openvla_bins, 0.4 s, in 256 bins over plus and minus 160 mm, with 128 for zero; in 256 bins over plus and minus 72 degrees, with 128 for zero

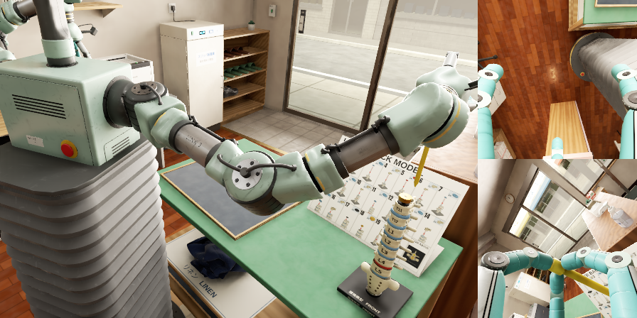R 411 -150 662, 56 -37 74, 3 90 43, 14, tips 0 -15 132, 13 7 131, -14 7 132. L -588 -330 1200, -3 87 49, 94 20 -28, 142, tips 0 82 147, 71 -41 147, -71 -41 147. Base. Camera 778, 3 -87 -49

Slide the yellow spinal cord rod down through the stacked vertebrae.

128 142 137 128 129 129 0 128 128 128 128 128 128 128 128 128 128 128 128 128 128 128 255 128 128 128 128 128 128 128 128 128 128 128 128
